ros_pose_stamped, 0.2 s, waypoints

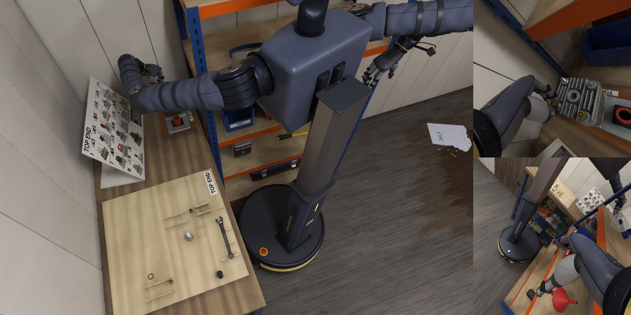R 16 -466 242, 0 0 -100, 13 99 0, 96, tips 15 -12 123, 21 106 124, 4 106 125, -13 107 122, -28 104 102. L 643 272 186, 0 1 -100, -48 88 0, 2, tips 17 -38 124, 25 -55 125, 6 -55 124, -10 -42 57, -22 -41 52. Base. Camera -430 560 1135, 47 -30 -83, -59 -81 -4
right_pose: {position: {x: 0.0162, y: -0.4656, z: 0.2423}, orientation: {x: -0.066, y: -0.998, z: -0.001, w: 0.000}}
right_gripper: {position: 0.0960}
right_thumb: {thumb_x: 0.0150, thumb_y: -0.0120, thumb_z: 0.1231}
right_index: {index_x: 0.0211, index_y: 0.1057, index_z: 0.1242}
right_middle: {middle_x: 0.0040, middle_y: 0.1062, middle_z: 0.1253}
right_ring: {ring_x: -0.0125, ring_y: 0.1067, ring_z: 0.1216}
right_little: {little_x: -0.0281, little_y: 0.1044, little_z: 0.1022}
left_pose: {position: {x: 0.6426, y: 0.2722, z: 0.1856}, orientation: {x: -0.248, y: 0.969, z: 0.003, w: 0.003}}
left_gripper: {position: 0.0024}
left_thumb: {thumb_x: 0.0172, thumb_y: -0.0376, thumb_z: 0.1237}
left_index: {index_x: 0.0245, index_y: -0.0550, index_z: 0.1253}
left_middle: {middle_x: 0.0058, middle_y: -0.0551, middle_z: 0.1235}
left_ring: {ring_x: -0.0100, ring_y: -0.0417, ring_z: 0.0569}
left_little: {little_x: -0.0219, little_y: -0.0414, little_z: 0.0516}
base: {forward: 0.0000, left: 0.0000, turn_left: 0.000}

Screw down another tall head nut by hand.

right_pose: {position: {x: 0.0176, y: -0.4662, z: 0.2414}, orientation: {x: -0.064, y: -0.998, z: -0.002, w: 0.001}}
right_thumb: {thumb_x: 0.0149, thumb_y: -0.0119, thumb_z: 0.1231}
right_index: {index_x: 0.0211, index_y: 0.1056, index_z: 0.1243}
right_middle: {middle_x: 0.0039, middle_y: 0.1062, middle_z: 0.1253}
left_pose: {position: {x: 0.6453, y: 0.2688, z: 0.1864}, orientation: {x: -0.111, y: 0.994, z: 0.000, w: 0.003}}
left_gripper: {position: 0.0000}
left_thumb: {thumb_x: 0.0144, thumb_y: -0.0575, thumb_z: 0.1157}
left_index: {index_x: 0.0213, index_y: -0.0437, index_z: 0.1204}
left_middle: {middle_x: 0.0060, middle_y: -0.0500, middle_z: 0.1214}
left_ring: {ring_x: -0.0100, ring_y: -0.0425, ring_z: 0.0562}
left_little: {little_x: -0.0213, little_y: -0.0408, little_z: 0.0521}
base: {forward: 0.0000, left: 0.0001, turn_left: 0.000}
